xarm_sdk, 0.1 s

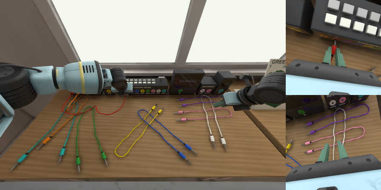R 489 -384 126, 42 1 -91, 1 -100 -1, 27. L 630 114 57, 40 1 -92, 1 -100 0, 13. Base. Head 0 46. Camera 190 0 503, 70 0 -72, 0 -100 0
right.set_servo_cartesian([489.4, -384.4, 126.1, -179.6, -24.9, 0.5])
right.set_gripper_position(210)
left.set_servo_cartesian([629.8, 113.7, 56.9, -179.9, -23.7, 0.5])
left.set_gripper_position(101)
base.move(0.0, 0.0, 0.0)
head.move(0.0, 45.7)

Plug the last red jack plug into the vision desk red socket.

left.set_servo_cartesian([641.8, 113.7, 56.9, -179.8, -23.7, 0.6])
left.set_gripper_position(1)
base.move(0.0, 0.2, 0.0)
